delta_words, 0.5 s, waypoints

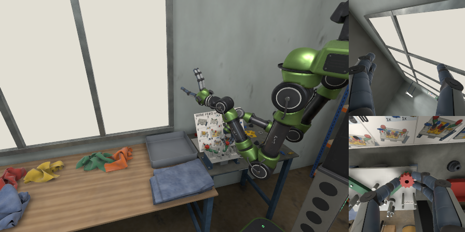R 390 817 1165, 1 100 0, 94 -1 33, 22, tips 0 -22 144, 12 18 146, -12 18 146. L 80 293 998, -58 -62 53, -46 79 41, 126, tips 0 75 145, 12 -74 147, -12 -74 147. Base. Camera 924, 0 45 89, 100 1 0

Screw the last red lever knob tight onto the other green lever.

R up 1 near 1 cw 27 tipleft 1 open 4t500498500i500502500m500503500 L right 0 tipaway 0i500500500m500500500 B500500500
